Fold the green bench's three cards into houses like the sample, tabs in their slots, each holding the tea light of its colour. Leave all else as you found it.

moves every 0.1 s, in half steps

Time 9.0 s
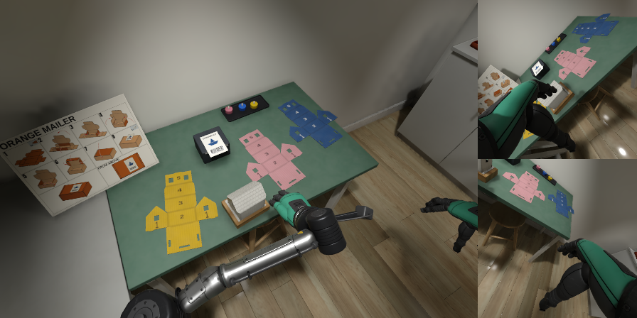C554 R636676313500600500474500596096t515488623i521606624m504606625r487607622l472604602e652567233 L532664317500600500527500404096t515512623i521394624m504394625r487393622l472396602e463631257

Lm500501500r500501500
R493494511500502500500t500506501i500494501m500494500r500494500l500496502 L481496494t500494501i500506501m500506500r500506500l500504502
R478486530500504498500t500511501i500489501m500488500r500488500l500491504 L449490486502502500500t500489501i500511501m500512500r500512500l500509504
R463476552502506496500t500511501i500488501m500488500r500488500 L416484478504504500500t500488501i500512501m500512500r500512500
R452470565502508496500t500512500i500488500m500488500r500488500 L393480471504504500500t500487500i500512500m500512500r500512500l500504502
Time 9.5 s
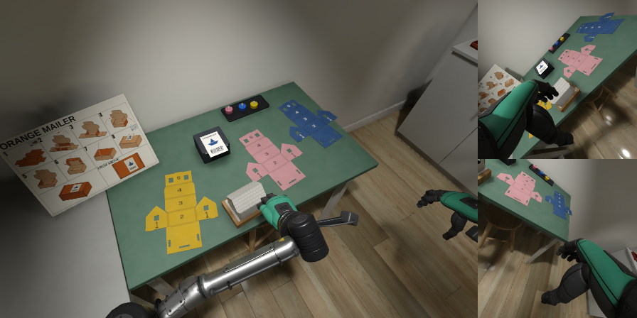C554 R632673321502600500477500597080t515499624i521593626m504594625r488595622l472596606e647564239 L521662314500600502525502403079t515500624i521406626m504406625r488406622l472404606e454631252

R449470566502508498500t500512500i500489500m500488500r500488500l501494503 L389480468504504500500t500488500i500511500m500512500r500512500l501506503e408490430
R454474561502508498500t500512500i500489500m500488500r500488500l501490503 L401482472504504502500t500488500i500511500m500512500r500512500l501510503e420488430
R470480547t500505500i500499500m500499500r500494500l501490502 L414482475504504502500t500487500i500511500m500512500r500512500l500515502e434486433
R487490527502502502500t500499500i500500499m500499500r500499500l500494501 L442488483t500489500i500511500m500512500r500512500l500514501
Rt500499500i500500499r500499500l500497500 L473496491500502500500t500490500i500512500m500512500r500511500l500511500
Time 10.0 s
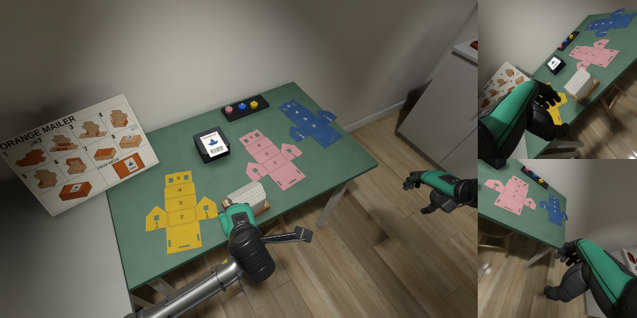C554 R623668332502600501481500598060t515509624i521584625m504585625r488583622l473585609e635559250 L499658308499600505523505403043t515482624i521424626m504425625r488425622l472421609e436629236

Rt500505500i500495500m500496500 L496498498t500492500i500506500m500505500r500505500l500505500
R502500498500500500500t500503500i500497501 Lt500498500i500505500m500504500r500504500l500505500
Rt500503500i500497501m500499500 Lt500497500i500502500l500504500
Ri500499500m500499500 Lt500498499i500504499
R500498500m500499500 Lt500498500i500501500
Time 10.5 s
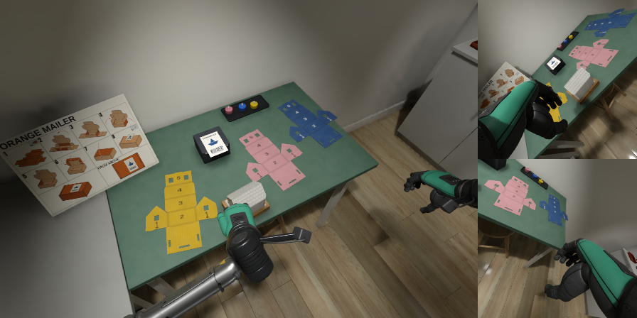C554 R624668332502600501481499598053t515513624i521580626m504582625r488582622l473583609e635560250 L499658308499600504522504403029t515476624i521432625m504431625r488430622l472428609e435629235

R505494505504502502500i500501500 Li500499500
R515486512508504503500i500501500
R524478519513508506500 Li500499500
R533472524517510508500
R541466529521514511500
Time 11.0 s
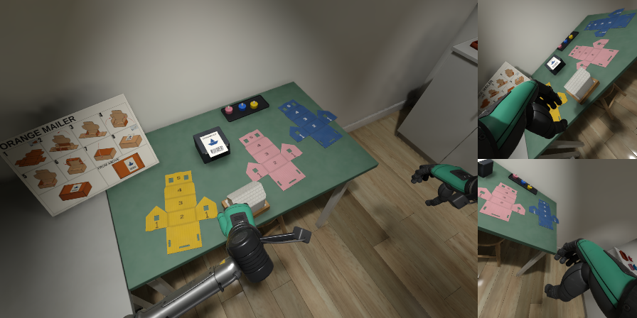C554 R629663337498599511487489599053t515513624i521581626m504581625r488582622l473583609e640561247 L499658308499600504522504403030t515475624i521431625m504431625r488430622l472428609e435629235

R552460535525518513500
R560460536529522514500e555534462
R570462535530524516500e563544460
R575468531530526516500e563554460
R579474532530528516500e563562463
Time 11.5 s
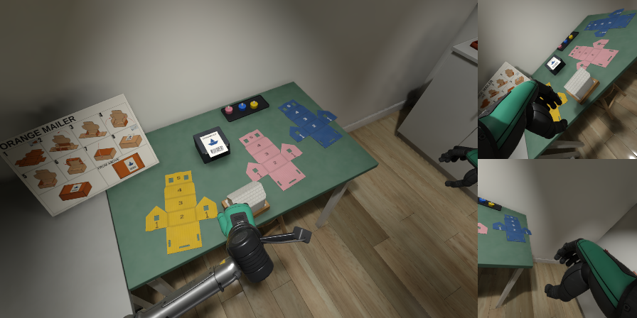C554 R645654347490592537510464593053t515513624i521581626m504581625r488582622l473583609e654570237 L499658308499600504522505403030t515475624i521431625m504431625r488430622l472428609e435628235

R577490528526532517500e560576469
R573502527522532517500e557584477
R561522528516532518500e550594488
R542536531512530518500e542600501
R520552533506528517500e533604514
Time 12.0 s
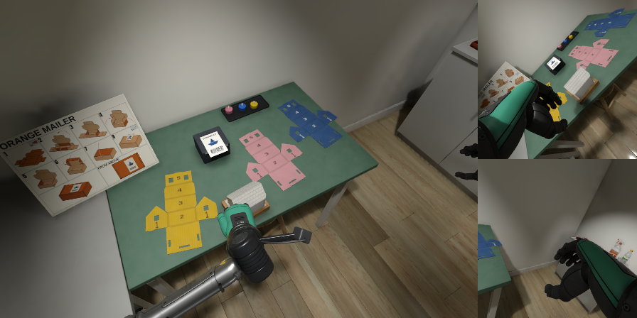C554 R660658355488584553540455580053t515513624i521581625m504581625r488582622l473583609e667592233 L499658307499600504522504403030t515475624i521431625m504431625r488430622l472428609e435629235

R495558540498522516500e521600529
R466564544492516515500e509598543
R438562549486508512500e499592554
R413552552483502510500
R399540550481496506500
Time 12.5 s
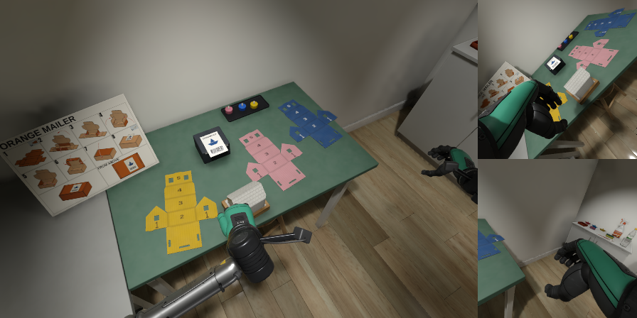C554 R646673366483587546552469580053t515513624i521581625m504581625r488582622l473583609e669616245 L499658308499600504522505403030t515475624i521431625m504431625r488430622l472428609e435629235

R394524543480490500500e469544575
R397508536479486493500e465522570
R400488530479482489500e461506570
R402480524477480487500e460496564
R405470518480476485500e458484561
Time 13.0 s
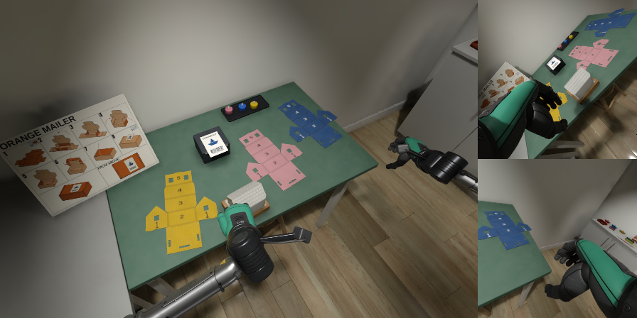C554 R620674374484595525537482591053t515513624i521581625m504581625r488582622l473583609e660622262 L499658308499600504522505403030t515475624i521431625m504431625r488430622l472428609e435628235

R411460515482476482500e459474555
R422454510484476480500e460470549
R429450505484476480500e460468543
R439446501486476482500e466460532
R448448498488478482500e466458528
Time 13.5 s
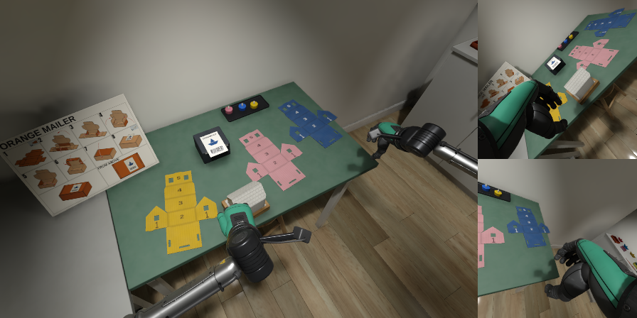C554 R603662375497599510515491598053t515513624i521581625m504581625r488582622l473583609e649614274 L499658308499600504522504403030t515475624i521431625m504431625r488430622l472428609e435629235

R458448497490482483500e469458522
R467456494492484483500e473468519
R474460495494488487500e480470512
R480468496495490489500e485476508
R486472496497492492500e485478504
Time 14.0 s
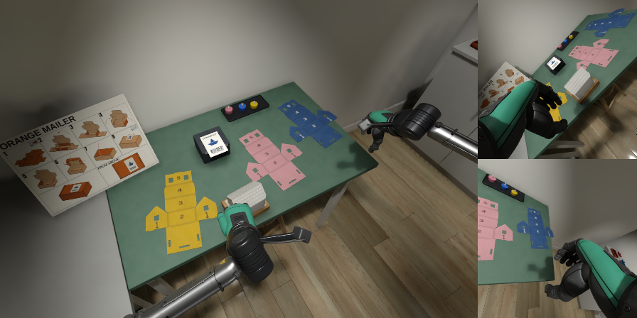C554 R596652374509600504502496600053t515513624i521581625m504581625r488582622l473583609e643605279 L499658308499600504522505403030t515475624i521431625m504431625r488430622l472428609e435629235

R493484495497494494500
R496490498
hold
hold
L473494493502500500500
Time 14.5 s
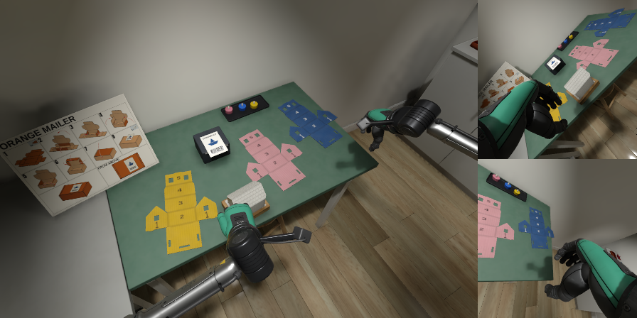C554 R595650374510599503500497600053t515513624i521581625m504581625r488582622l473583609e642604279 L499658308499600504522505403030t515475624i521431625m504431625r488430622l473428609e435628235

L442488483502502500500
L415484473504504500500
L401482470504504500500
L391480468504504500500
L389478468504504502500
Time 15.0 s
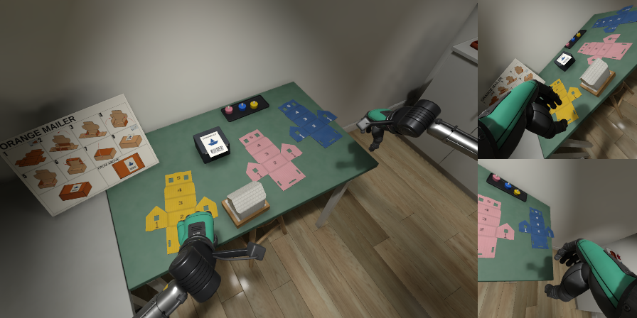C554 R595650374510599503500497600053t515513624i521581625m504581625r488582622l473583609e642604279 L475654301499600508519508402030t515475624i521431625m504431625r488430622l473428609e424626215

L389478468504504502500
L393480469504504500500
L399480471504504500500
L407482472504504500500
L418484476502504500500
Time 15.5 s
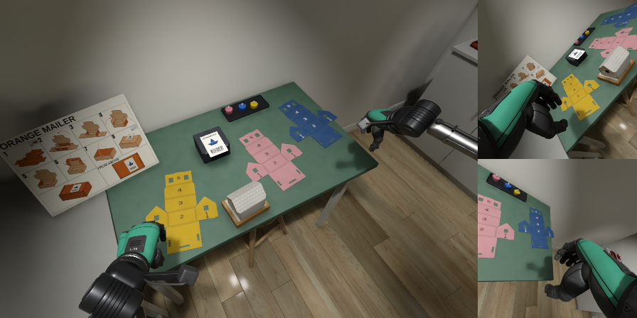C554 R595650374510599503500497600053t515513624i521581625m504581625r488582622l473583609e642604279 L449649294498599512515512402030t515475624i521431625m504431625r488430622l473428609e419619189

L426486479502504500500
L438488482
L447490485502502500500
L469494490
hold
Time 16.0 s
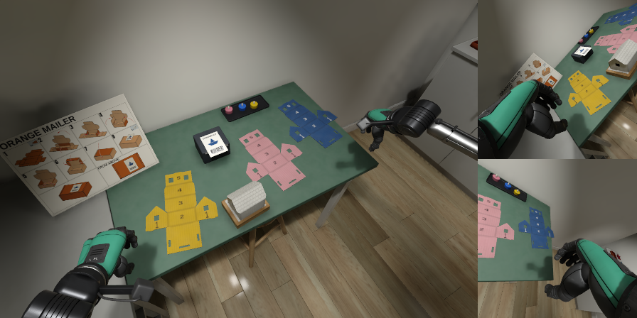C554 R595650374510599503500497600053t515513624i521581625m504581625r488582622l473583609e642604279 L437646290499599514513514402030t515475624i521431625m504431625r488430622l472428609e421615178

hold
hold
hold
hold
L500498500 B503498504
B508496511
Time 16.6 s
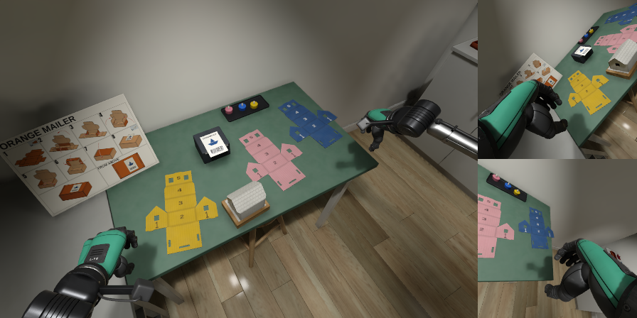C554 R595650374510599503500497600053t515513624i521581625m504581625r488582622l473583609e642604280 L437646290498599513514514402030t515475624i521431625m504431625r488430622l473428609e421615178

B515493519
B521490527
B526486534
B531484541
B536483546
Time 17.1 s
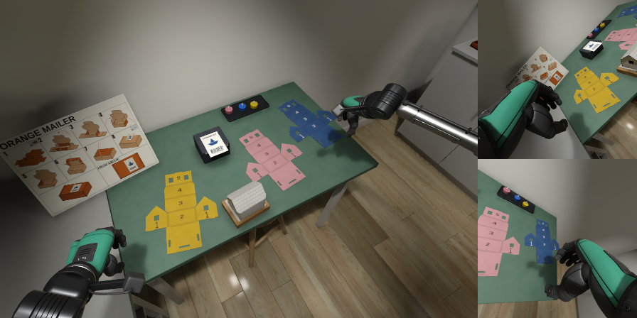C554 R579650390510599504490497599053t515513624i521581625m504581625r488582622l473583609e635604301 L430646290497599513524514404030t515475624i521431625m504431625r488430622l472428609e425615177

B539481551
B542480555
B544479557
B545479558
B544479558
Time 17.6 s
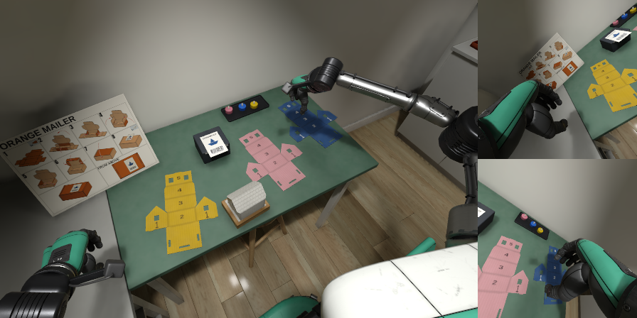C554 R544650416509599506471497596053t515513624i521581625m504581625r488582622l473583609e617604339 L417646290495599512542513410030t515475624i521431625m504431625r488430622l472428609e434615178

B543480557
B541481554
B539482551
B535483546
B531484540
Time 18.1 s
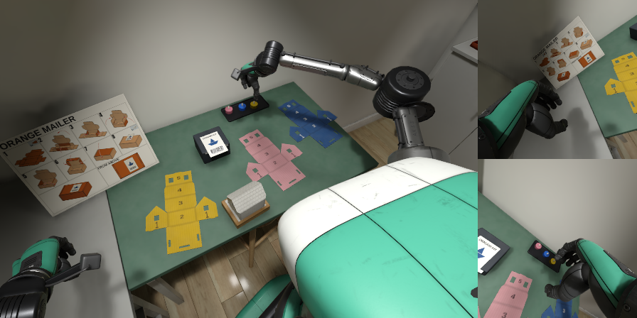C554 R506650434508599508454497589053t515513624i521581625m504581625r488582622l473583609e592604372 L405646286492599511558513419030t515475624i521431625m504431625r488430622l472428609e443615179

B525487533
B520490526
B513493519
B507496510
hold
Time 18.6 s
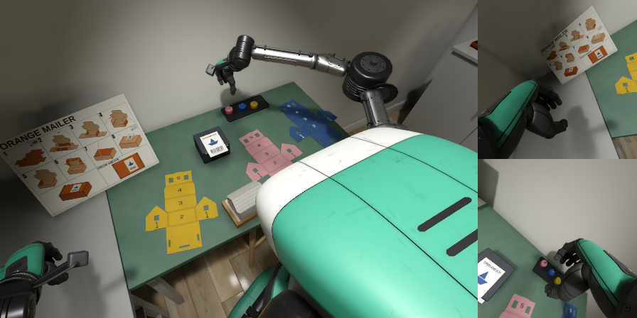C554 R488651439507599508446497584053t515513624i521581625m504581625r488582622l473583609e579604385 L400646284492599510564513425030t515475624i521431625m504431625r488430622l472428609e447615180

hold
hold
L500500500
hold
hold
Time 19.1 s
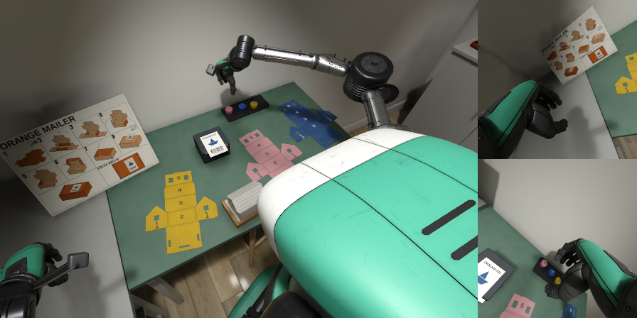C554 R488650439507599508446497584053t515513624i521581625m504581625r488582622l473583609e579604385 L400646283491599510564513425030t515475624i521431625m504431625r488430622l472428609e447615180

hold
hold
hold
R500508500e500518504 L500506500e500506500
R500520500e499544506 L500520500e498516500
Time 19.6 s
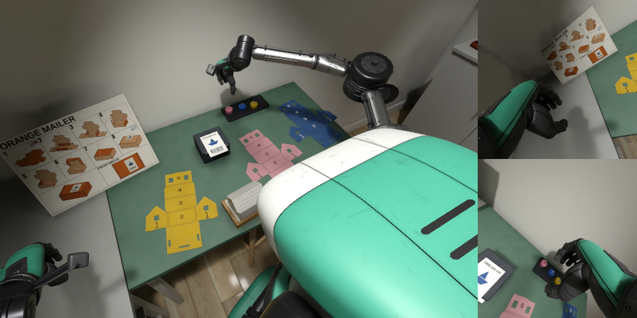C554 R488650439507599508446497584053t515513624i521581625m504581625r488582622l473583609e579605385 L400647283491599511564514425030t515475624i521431625m504431625r488430622l472428609e447615180

R500536502e499566510 L500534502e498528502
R500544502e499576512 L498542502e498534502
R500554502498500498500e499578510 L498552500e500536500
R500552502e499574510 L498552500498500498500e500534500
R500542500e499562508 L500544500e500530500
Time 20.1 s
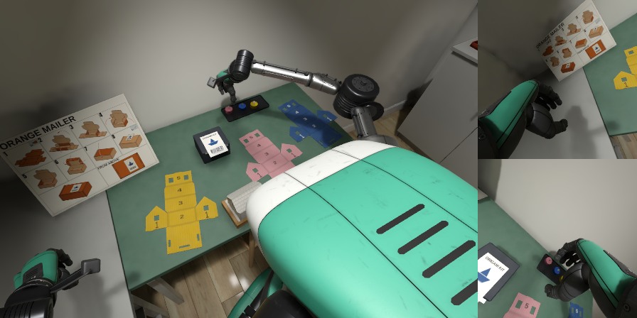C554 R488663439508599507446498584053t515513624i521581625m504581625r488582622l473583609e578623388 L400658284492599510564513424030t515475624i521431625m504431625r488430622l472428609e446623180

R500534500e501554508 L500536500e500526500
R500540500e501558508 L500538498e502530498
R500542500e499562510 L500540500e502532500
R500546500e501566510 L498544502e502532498
R500546500e499568510 L502548500e502534500
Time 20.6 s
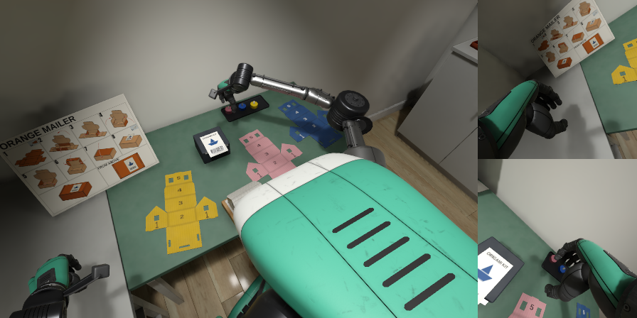C554 R488674439508599508446498584053t515513624i521581625m504581625r488582622l473583609e578638390 L400669284492599509564512424030t515475624i521431625m504431625r488430622l473428609e446631181

R500544500e499566510 L500544498e504530499
R500540500e499562510 L500540500e504528500
R502542500e499566510 L500544500e504528502
R500542500e497566510 L500542500e506528501
R500540500e497564510 L500540500e508526501
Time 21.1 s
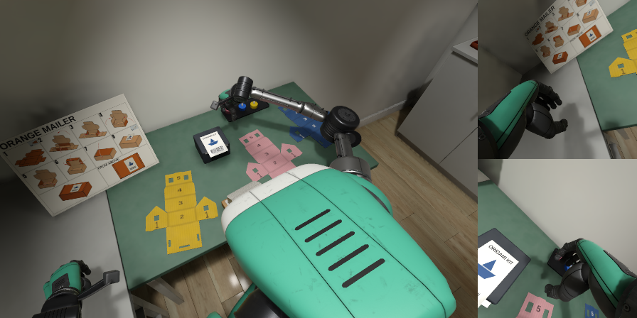C554 R488685439508599507446498584053t515513624i521581625m504581625r488582622l473583609e578655392 L399681284492599509564512424030t515475624i521431625m504431625r488430622l472428609e448638181

R500540500e497564510 L502540500e508524503
R502542500e497566510 L502542498e510524503
R502538500e497566510 L502540498e512524503
R502536498e495568509 L500536498e514524504
R502526498e493568511 L500528500e516526504
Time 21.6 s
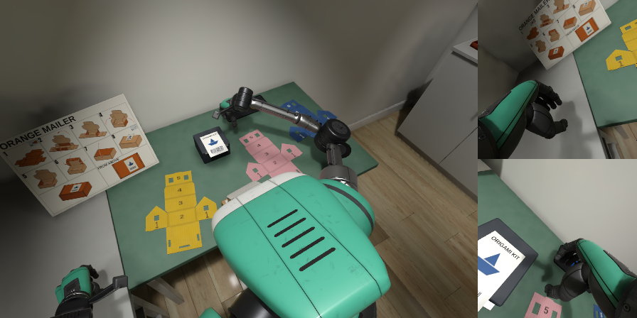C554 R488695439508599508446498584053t515513624i521581625m504581625r488582622l473583609e577672395 L400691284492599510564512424030t515475624i521431625m504431625r488430622l472428609e450644181

R502516498502500500500e491560509 L502518498502500500500e516524504
R502502498e491540505 L502506498e512512499
R500494498e494514501 L502496498
Re498502500
L500504498500500500500
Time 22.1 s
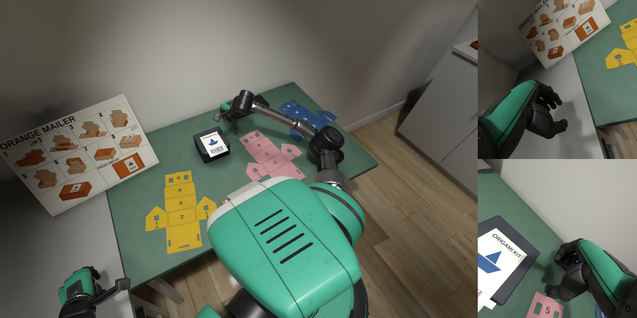C554 R488696439507599509446497584053t515513624i521581625m504581625r488582622l473583609e576680396 L400692283492599511564514425030t515475624i521431625m504431625r488430622l472428609e453647182

hold
R500504502
R505506521500502502500
R510510548
R517516575500504500500
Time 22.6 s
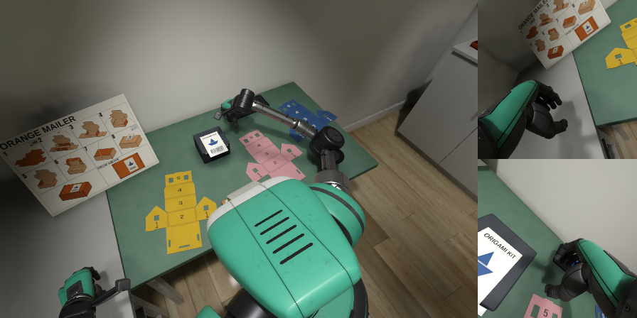C554 R489697443507599508447496585053t515513624i521581625m504581625r488582622l473583609e576681396 L400693283491599511564514425030t515475624i521431625m504431625r488430622l472428609e453647182

R519522589500506500500
R520522597500506500500
R520522601500506500500
R520520597502506500500
R517520589
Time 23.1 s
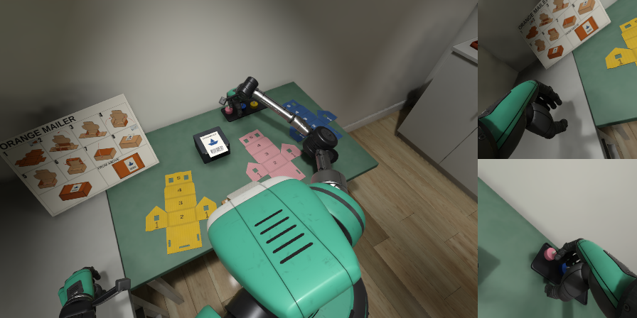C554 R494703467508599507451498587053t515513624i521581625m504581625r488582622l473583609e569681397 L400693283491599511564514425030t515475624i521431625m504431625r488430622l472428609e453647182

R516518579502504500500
R513514572502504500500
R512514562502504500500
R509512554502504500500
R508506535
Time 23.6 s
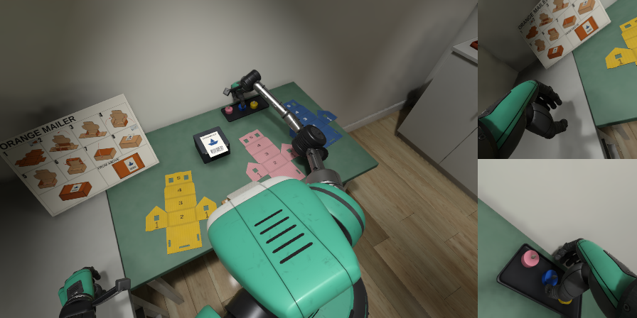C554 R498706485508599507454497589053t515513624i521581625m504581625r488582622l473583609e559680398 L400693283492599511564514425030t515475624i521431625m504431625r488430622l472428609e453647182

R502502514
hold
hold
R510514497
R517530492
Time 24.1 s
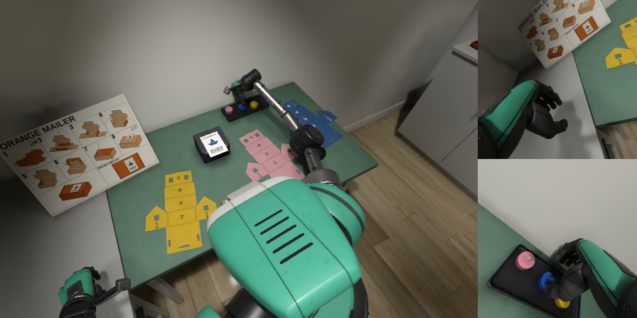C554 R499707487508599508454497589053t515513624i521581625m504581625r488582622l473583609e559680398 L400693283492599511564514425030t515475624i521431625m504431625r488430622l472428609e453647182

R517538494
R508536497
R502530498e512506498
R500524498 L500500500
R502524498
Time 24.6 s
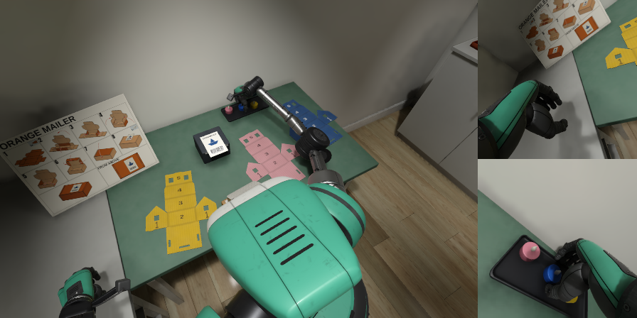C554 R501714485507599509454495589053t515513624i520582625m504581625r488582622l473583609e564683397 L400693283492599511564514425030t515475624i521431625m504431625r488430622l472428609e453647182

R502522500498500498500
R502522502
Ri501499501
R502518500i501499501
R502498500
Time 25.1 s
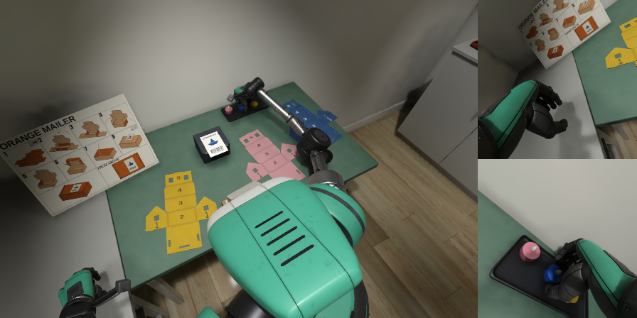C554 R501714486506599510454493589053t515513624i520581625m504581625r488582622l473583609e565683397 L400693283492599511564514425030t515475624i521431625m504431625r488430622l472428609e453647182

R502476502i502499500
R500458502
R498450500i500499500
R498466498i499501500
hold
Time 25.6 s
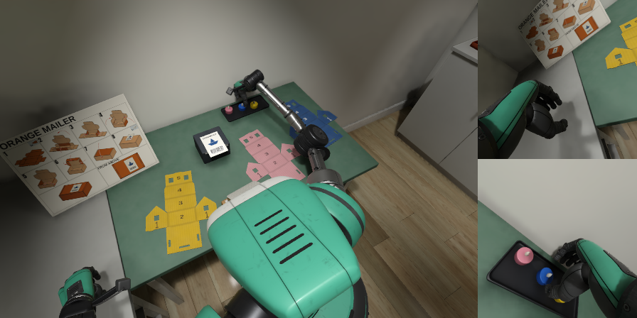C554 R501706486507599508454496589053t515513624i522580626m504581625r488582622l473583609e562680398 L400693283491599511564514425030t515475624i521431625m504431625r488430622l473428609e453647182

hold
hold
R500518500
R500534498
R502542498
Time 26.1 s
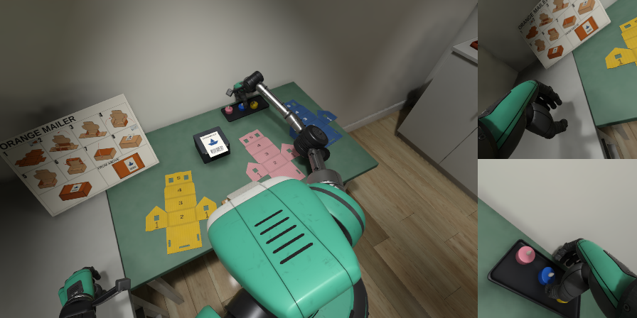C554 R501709486508599508454496589053t515513624i521581626m504581625r488582622l473583609e562681398 L400693283492599511564514425030t515475624i521431625m504431625r488430622l472428609e453647182

R502536500
R500530500
R500526500
R500524498
hold
